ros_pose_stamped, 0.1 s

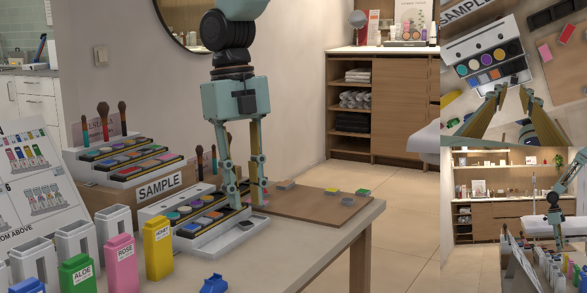R 684 -68 82, -14 8 -99, -48 -88 0, 37. Camera 93 798 455, 58 -77 -25, -81 -59 -5
pose: {position: {x: 0.6844, y: -0.0678, z: 0.0824}, orientation: {x: -0.966, y: 0.247, z: 0.077, w: 0.022}}
gripper: {position: 0.0370}

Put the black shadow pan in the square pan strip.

pose: {position: {x: 0.6844, y: -0.0677, z: 0.0634}, orientation: {x: -0.966, y: 0.247, z: 0.079, w: 0.018}}
